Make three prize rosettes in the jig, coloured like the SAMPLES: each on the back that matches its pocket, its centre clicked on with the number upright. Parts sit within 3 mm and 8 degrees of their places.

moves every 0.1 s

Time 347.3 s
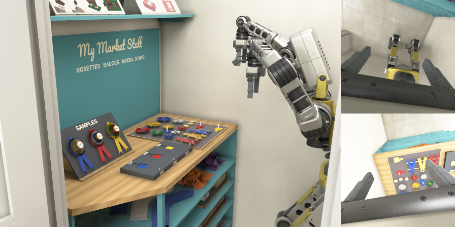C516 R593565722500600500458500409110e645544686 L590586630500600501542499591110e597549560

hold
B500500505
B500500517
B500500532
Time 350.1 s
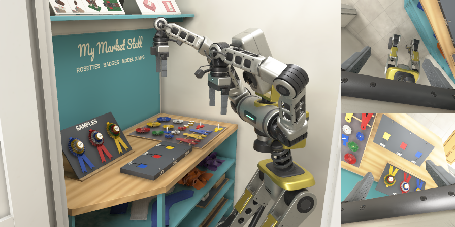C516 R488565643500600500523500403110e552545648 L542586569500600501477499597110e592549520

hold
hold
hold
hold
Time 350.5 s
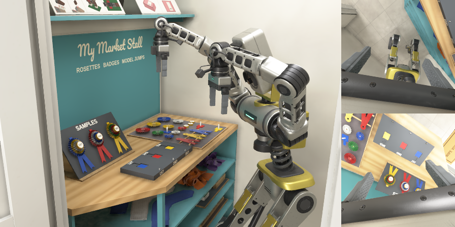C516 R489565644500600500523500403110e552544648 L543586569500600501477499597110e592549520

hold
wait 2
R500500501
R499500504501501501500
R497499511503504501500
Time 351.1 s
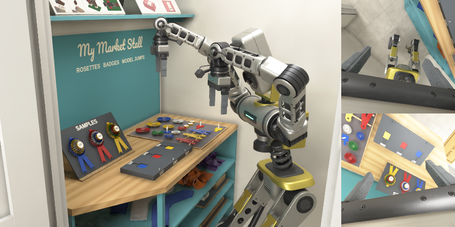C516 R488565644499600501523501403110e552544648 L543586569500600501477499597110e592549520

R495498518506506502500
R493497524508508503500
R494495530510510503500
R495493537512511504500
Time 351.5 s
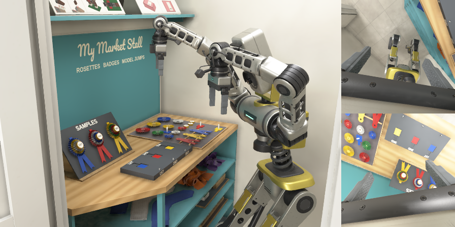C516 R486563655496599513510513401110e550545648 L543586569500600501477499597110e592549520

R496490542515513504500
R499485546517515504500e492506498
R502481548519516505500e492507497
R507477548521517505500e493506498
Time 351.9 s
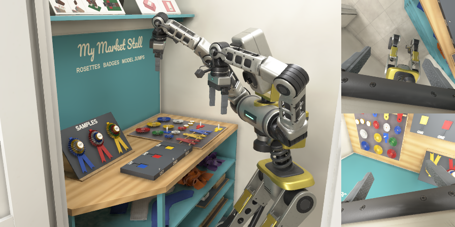C516 R485557675496592538487537408110e547547648 L543586569500600501477499597110e592549520

R513472548523519504500e493506499
R519467546524520504500e493506499
R523463541525520504500e493506498
R528458533526520503500e492506498
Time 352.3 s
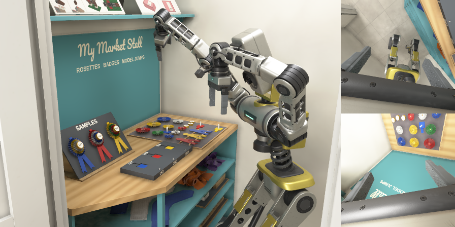C516 R494543695507573568460564435110e544549648 L543586569500600501477499597110e592549520

R532454525527521502500e492507498
R535453516527521502500e493507497
R537452507527520502500e494507497
R537453497526520501500e493507497
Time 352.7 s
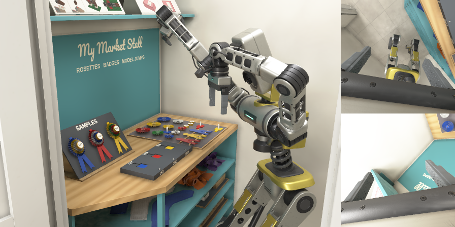C516 R509522703530541586444580481110e541552647 L543586569500600501477499597110e592549520

R536455487525520501500e493507497
R534459480524519501500e494507497
R531463474523518500500e495507497
R528468470521517500500e495507498
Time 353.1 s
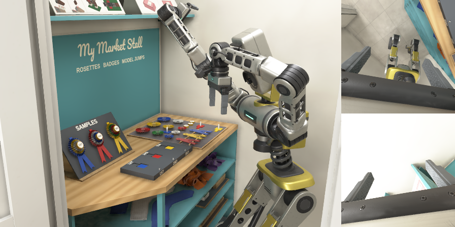C516 R524503694555510583444578528110e538555646 L543586569500600501477499597110e592549520

R524473468519515500500e495506498
R520478468517514500500e496506497
R516483469515512501500e496505498
R513487472513510501500
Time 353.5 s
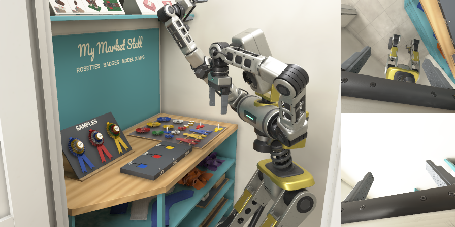C516 R533493680571490570453566558110e536557645 L543586569500600501477499597110e592549520

R510490477510508500500
R507493483507506500500
R503497490504504500500
R501499496
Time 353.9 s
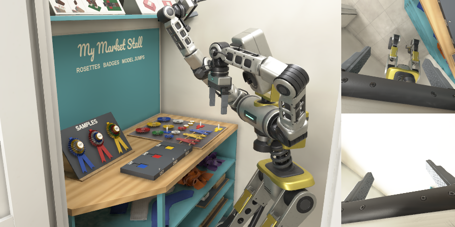C516 R536490672577482561459559570110e536558644 L543586569500600501477499597110e592549520

hold
hold
hold
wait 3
R501500501500502500500
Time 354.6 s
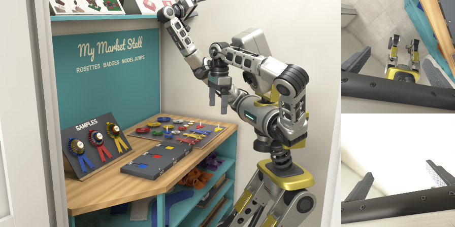C516 R537490672578482561459559570110e536558644 L543586569500600501477499597110e592549520

R503500502500505500500
R506500504500508500500
R510501505499512501500
R513501504499516501500
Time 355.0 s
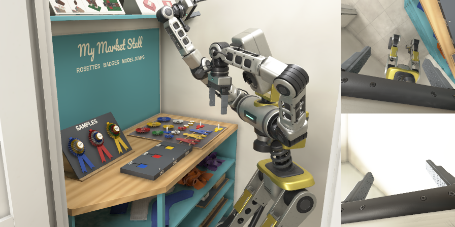C516 R539490673585483551468559574110e534559647 L543586569500600501477499597110e592549520

R515501503499520501500
R516503501499523502500e488505520
R516505497500527503500e486507524
R514506491500530503500e486508526
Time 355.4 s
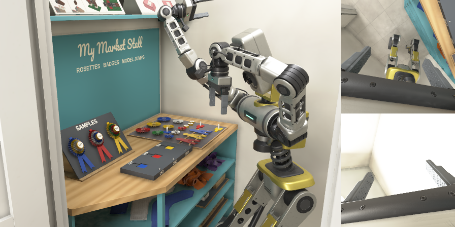C516 R546491673597486518494559580110e529561655 L543586569500600501477499597110e592549520

R511508486500533503500e487509528
R506510480502535504500e488511531
R498514474504537505500e488512534
R488519469505538506500e489514535
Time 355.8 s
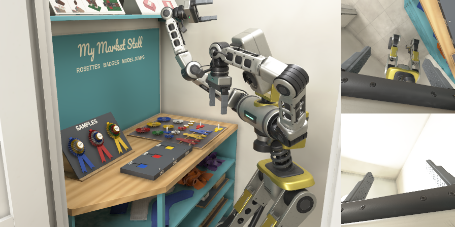C516 R549496664594492465532558575110e524566669 L543586569500600501477499597110e592549520

R478525467507539507500e491516536
R468532466510539508500e494518538
R458539469512539508500e496519539
R448547474515538508500e498520539
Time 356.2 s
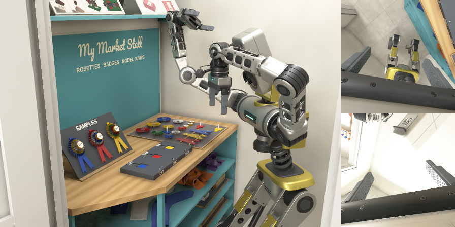C516 R535510650558510419565554553110e521574685 L543586569500600501477499597110e592549520

R441555481519536508500e502520540
R437564490522534507500e505521540
R437572501524531506500e508522539
R439578511526527505500e511522537
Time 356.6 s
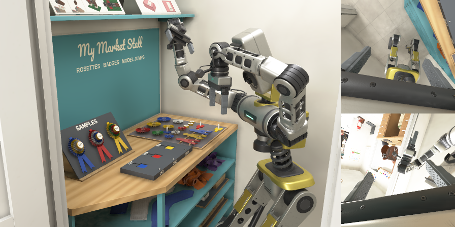C516 R508538645509543410582549531110e522584703 L543586569500600501477499597110e592549520

R445582522527524503500e513520535
R453584531528520501500e516520534
R462585538528517499500e518518531
R472583543527514497500e520517529
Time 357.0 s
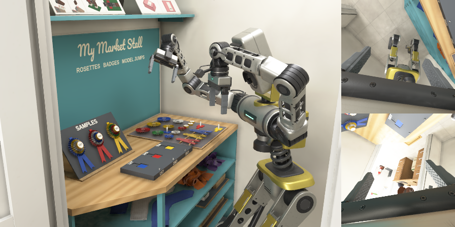C516 R487575658483576437589539522110e529593718 L543586569500600501477499597110e592549520

R482580546526510495500e519515525
R492574546524507494500e520513523
R500568545522506493500e521511521
R506560543519504493500e518510517
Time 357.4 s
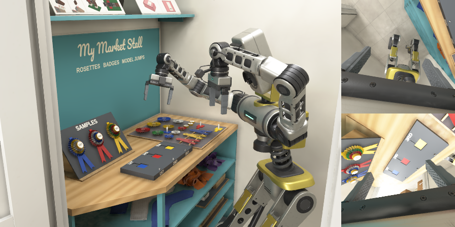C516 R482609679485595471595522522110e539599729 L543586569500600501477499597110e592549520

R510552539517502492500e518510515
R513545534514501492500e516506512
R513536529512501493500e514505510
R512527523509501495500
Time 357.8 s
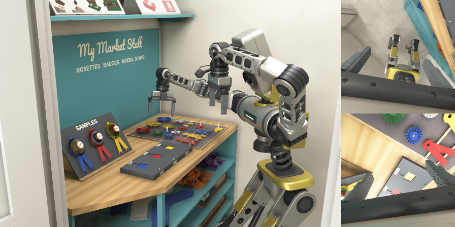C516 R488630694495600493597506523110e546602734 L543586569500600501477499597110e592549520

R510521517506500496500
R507513510504500497500
R503506505
hold
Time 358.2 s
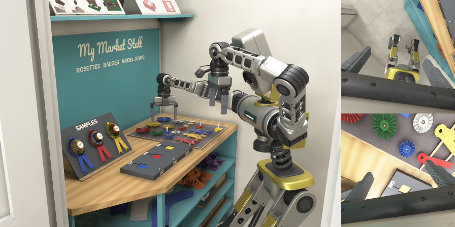C516 R491636699500600500597500523110e549603736 L543586569500600501477499597110e592549520

hold
hold
R500502505500492500460
R501505512500485500460
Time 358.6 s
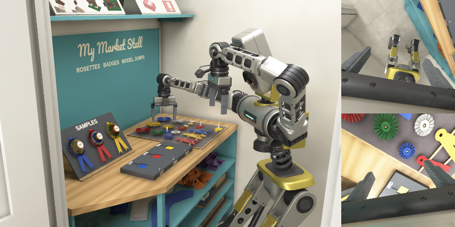C516 R491637701500600500595500531090e549604736 L543586569500600501477499597110e592549520

R501508520500483500460
R501511527500483500460
R501513533500483500460
R501514537501483500489
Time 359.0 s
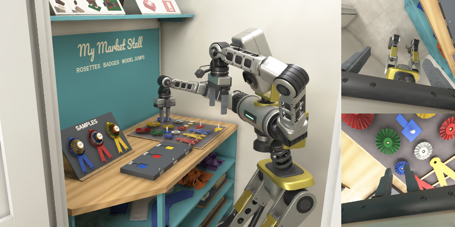C516 R491642714500600500584500554025e555605739 L543586569500600501477499597110e592549520

R501515536501483500500
R501515532500483500500
R501515526500483500500
R501514520500483500500
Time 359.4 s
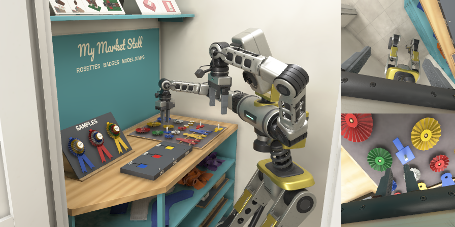C516 R492648727501600500567500574025e561605742 L543586569500600501477499597110e592549520

R501512512500483500500
R500509505500485501500
R500505502500491501500
hold
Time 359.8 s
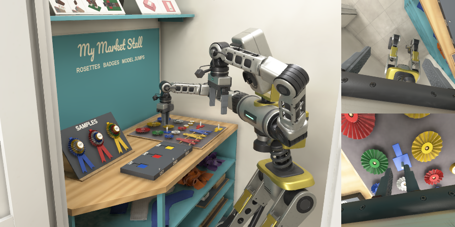C516 R492652729500600500553500585025e563605742 L543586569500600501477499597110e592549520

hold
R500500499500500500500
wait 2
R503503502
R506507505
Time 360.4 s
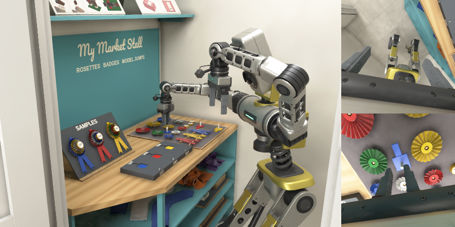C516 R493653730500600500553500585025e563605743 L543586569500600501477499597110e592549520

R506513505
R503517502
R501516501
R500511500
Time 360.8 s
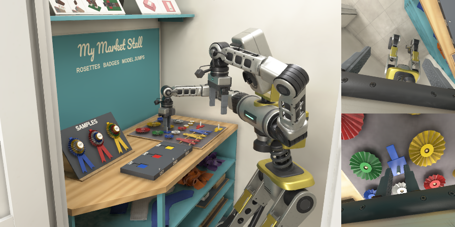C516 R494659731500600500553500585025e566606743 L543586569500600501477499597110e592549520

R500506500
hold
hold
hold
R500500500500500500476
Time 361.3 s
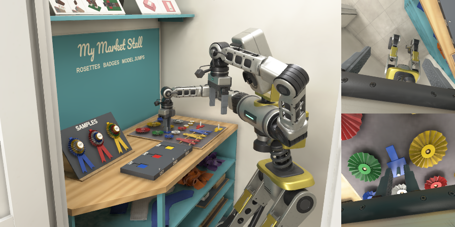C516 R494660731500600500553500585025e566606743 L543586569500600501477499597110e592549520

hold
hold
hold
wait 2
R500491500
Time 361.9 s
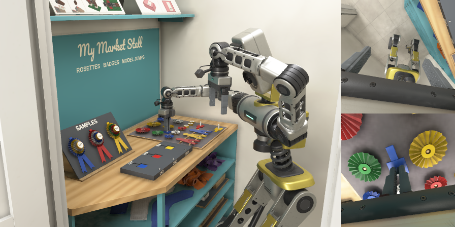C516 R494660731500600500553500585007e566606743 L543586569500600501477499597110e592549520

R500481499
R499472493
R497467484
R495473469
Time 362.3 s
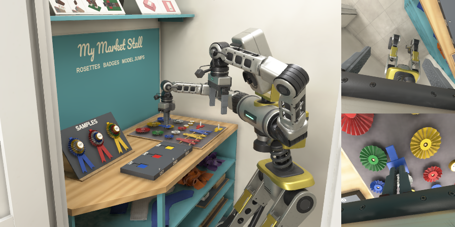C516 R494649727499600500553501585007e564605743 L543586569500600501477499597110e592549520

R493483456500501499500
R492492451
R492498449e474498488 Le501500500
R492501448500501500500e473497486
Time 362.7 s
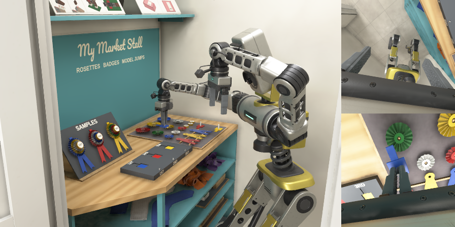C516 R490644707501600500553500585007e553605738 L543586569500600501477499597110e592549520

R491500448e471498483
R491501448
R492501448
R492501449
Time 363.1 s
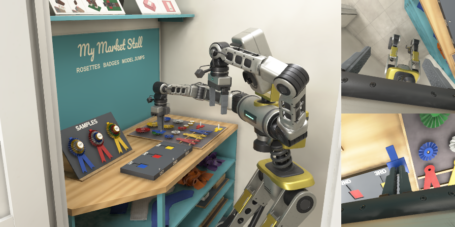C516 R486644683500600500554499584007e539605729 L543586569500600500477499597110e592549520

R492501449500501500500
R492500449
R491500448
R491500448499501501500e475496464
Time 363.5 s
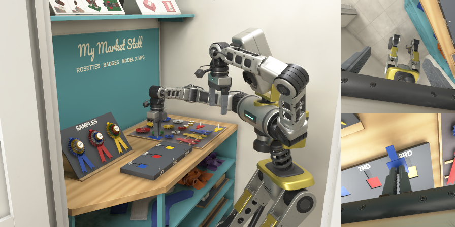C516 R482645660501600501555499584007e526605715 L543586569500600500477499597110e592549520

R492500449e477495462
R492500449e480497461
R491501449500501500500
R491501450
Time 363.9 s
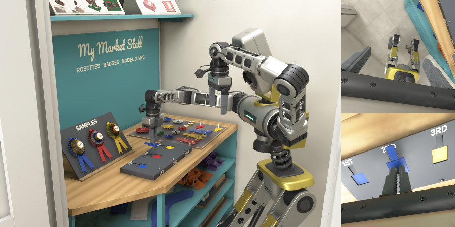C516 R478645638501600500556499583007e516603697 L543586569500600501477499597110e592549520

R492501452
R494502458
R495505466499501501500
R496508479
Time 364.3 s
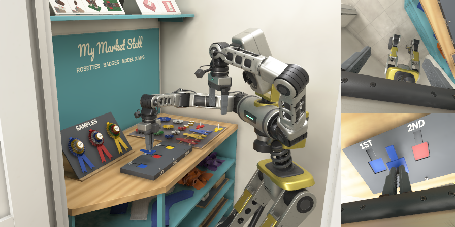C516 R475646619500600500557500582007e512603680 L543586569500600501477499597110e592549520

R498510489
R499506496500500500500
R500502499
hold
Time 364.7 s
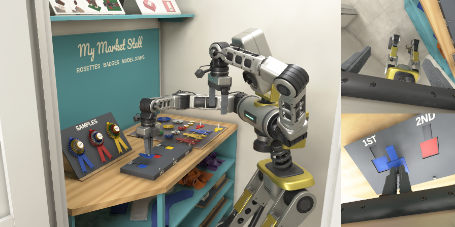C516 R475649616500600500557500582007e512604677 L543586569500600501477499597110e592549520

hold
R495501495499501502500
R490503488499501504500
R487507483499500505500
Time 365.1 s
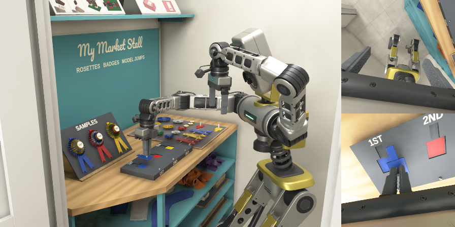C516 R472650612496600499558503582007e512604675 L543586569500600501477499597110e592549520

R486509482498500505500
R489510487498501505500
R494510493498501505500
R497508497
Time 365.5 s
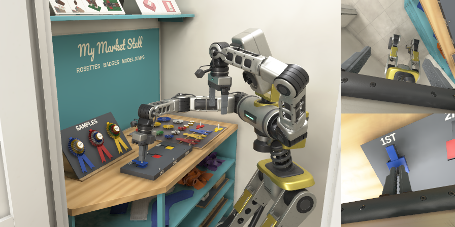C516 R468654608489599497558509581007e512606670 L543586569500600501477499597110e592549520

R499506500
R500504500
R501503500
R502502501
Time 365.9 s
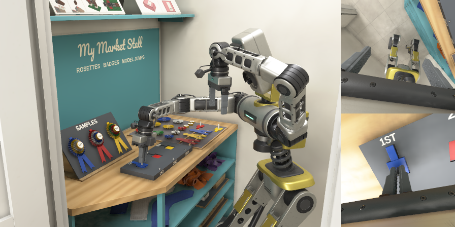C516 R468656607489599496558509581007e512607671 L543586569500600501477499597110e592549520

R502501501
R501501501501500497500
R500502500502500494500
R500503500503500493500
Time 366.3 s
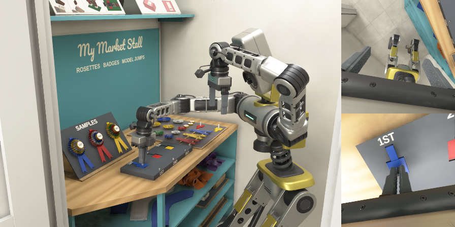C516 R468657608495600498558504581007e512607669 L543586569500600501477499597110e592549520

R499503500502500493500
R499502500
R499501500
hold
hold
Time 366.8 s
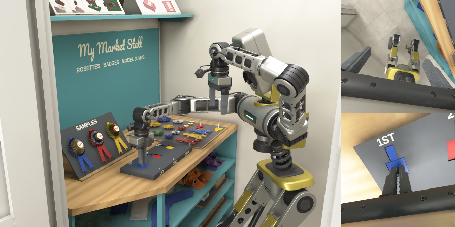C516 R468657608500600499559501581007e512607665 L543586569500600501477499597110e592549520

R500501500500500500510
hold
hold
hold
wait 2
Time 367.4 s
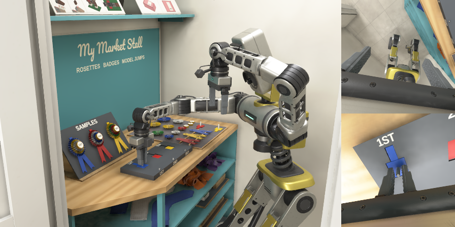C516 R468658608500600499558501581017e512607665 L543586569500600501477499597110e592549520

R500491500500500500507
R501481502500499500500
R505474510500494500500
R511473522500489500500
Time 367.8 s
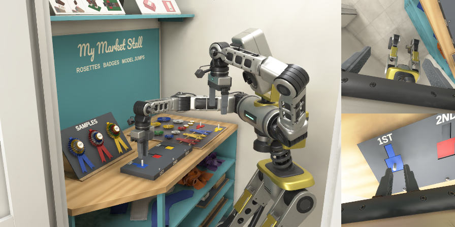C516 R470649611500600499553501585024e512604667 L543586569500600501477499597110e592549520

R517480534500487500500
R521490543500486500500
R523498547500485499500
R524501548501485499500
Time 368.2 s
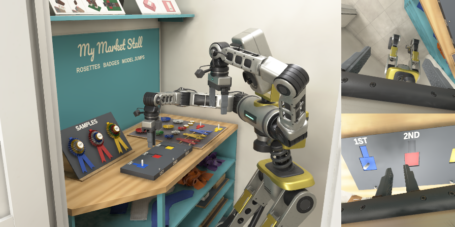C516 R479645630499600499534501594024e514603689 L543586569500600501477499597110e592549520

R525502548501485499500
R525502548500485499500
R524502549500485499500
R524502548500485499500
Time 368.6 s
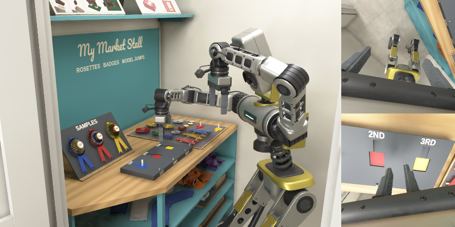C516 R490645651500600499511501599024e523605711 L543586569500600501477499597110e592549520

R524502548500485499500
R524501548501485500500
R524501547501485500500
R523501547500485499500
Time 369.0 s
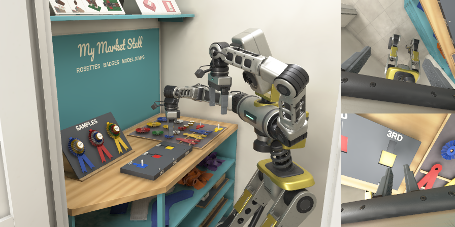C516 R501646672499600500488500599024e538606729 L543586569500600501477499597110e592549520

R523501548500485499500
R524501548500485500500
R524501547500485500500
R524501547501485499500
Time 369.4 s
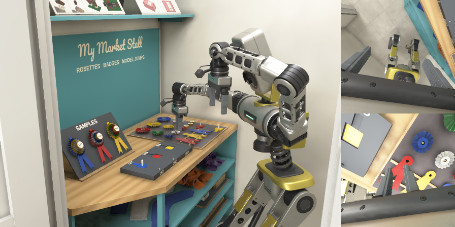C516 R511646693500600499466500594024e560605741 L543586569500600501477499597110e592549520

R523501548501485499500
R523501548500485500500
R524501547500485500500e551500507
R524501547501485499500e547503503
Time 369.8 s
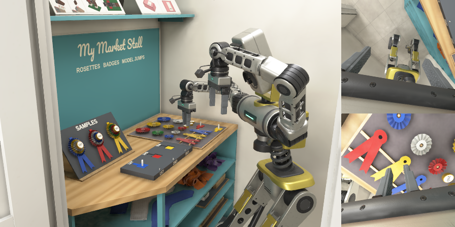C516 R522647714500600500445500584024e584604746 L543586569500600501477499597110e592549520

R523501548501485500500e544503499
R523501548500485500500
R523501548500485500500
R523502547501484500500
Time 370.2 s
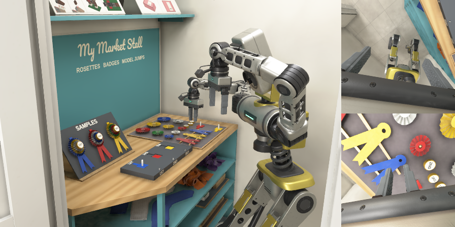C516 R533647736500600499428500569024e602605744 L543586569500600501477499597110e592549520

R523502546501484500500
R523502545500485499500e523493493
R520503539500485499500e518492494
R515504531501484500500e511497496
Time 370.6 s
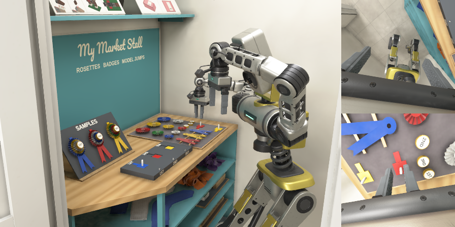C516 R542648754500600499414500551024e612602741 L543586569500600501477499597110e592549520

R510508521501485500500
R505510511501486500500
R502506504500491500500
R500502501
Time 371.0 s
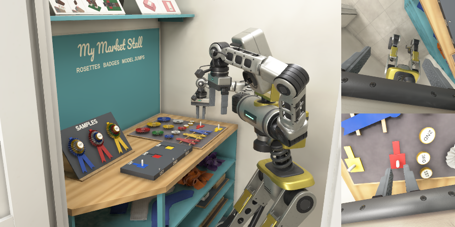C516 R545652758500600500406500535024e614603741 L543586569500600501477499597110e592549520

hold
hold
R500505499
R500510499
